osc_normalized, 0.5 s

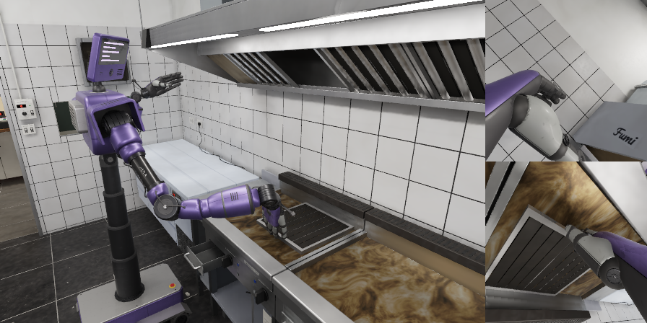R 787 -840 1037, 96 17 -20, -26 42 -87, 54, tips 97 182 130, 49 252 167, 8 271 175, -31 253 170, -70 218 145. L 656 431 1706, 62 -77 15, -70 -63 -34, 168, tips 26 19 216, 37 -182 218, 7 -183 219, -22 -184 213, -49 -181 180. Camera -252 -1957 1845, 51 80 -32, 84 -55 -3

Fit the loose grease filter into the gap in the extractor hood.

[-0.111, 0.018, 0.358, -0.021, -0.232, 0.006, 0.49, 0.000, 0.000, 0.000, -0.014, 0.000, 0.006, -0.007, -0.011, 0.014, 0.000, 0.000, 0.000, 0.000, 0.000, 0.000, 0.000, 0.000, 0.000, 0.000, 0.000, 0.000, -1.00, 0.000, 0.000, 0.000, 0.000, 0.000, 0.000, 0.000, 0.000, 0.000, 0.000, 0.000, 0.000, 0.000, 0.000, 0.000]
